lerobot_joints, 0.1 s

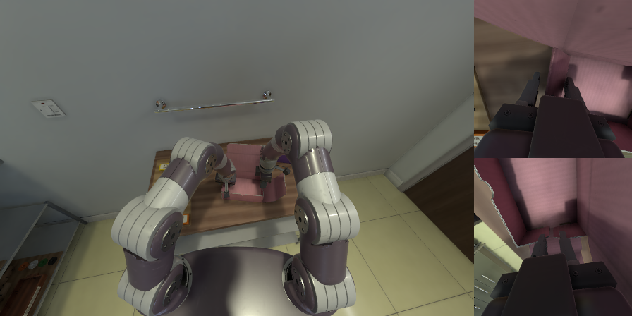R joints -8 35 16 99 -1 30 -76, 466 -131 74, 2 0 -100, 100 -9 2, 27. L joints -22 27 43 82 -43 16 56, 491 61 36, 32 8 -95, -9 -99 -12, 50. Torso joints 684. Base. Head 0 48. Camera 19 0 758, 67 0 -74, 0 -100 0
{"right_j1.pos": -8.4, "right_j2.pos": 34.9, "right_j3.pos": 15.6, "right_j4.pos": 98.5, "right_j5.pos": -0.8, "right_j6.pos": 29.7, "right_j7.pos": -75.7, "right_grip.pos": 29, "left_j1.pos": -22.0, "left_j2.pos": 26.9, "left_j3.pos": 43.0, "left_j4.pos": 82.4, "left_j5.pos": -43.4, "left_j6.pos": 16.4, "left_j7.pos": 56.2, "left_grip.pos": 54, "t1.pos": 683.6, "forward.pos": 0.0, "left.pos": 0.0, "turn_left.pos": 0.0, "pan.pos": 0.1, "tilt.pos": 48.1}

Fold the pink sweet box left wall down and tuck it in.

{"right_j1.pos": -8.2, "right_j2.pos": 36.3, "right_j3.pos": 14.6, "right_j4.pos": 98.8, "right_j5.pos": -0.4, "right_j6.pos": 30.0, "right_j7.pos": -76.1, "right_grip.pos": 30, "left_j1.pos": -24.2, "left_j2.pos": 11.1, "left_j3.pos": 72.6, "left_j4.pos": 66.5, "left_j5.pos": -76.7, "left_j6.pos": 17.0, "left_j7.pos": 88.6, "left_grip.pos": 53, "t1.pos": 679.8, "forward.pos": 0.2, "left.pos": 0.1, "turn_left.pos": 0.0, "pan.pos": 0.1, "tilt.pos": 48.1}
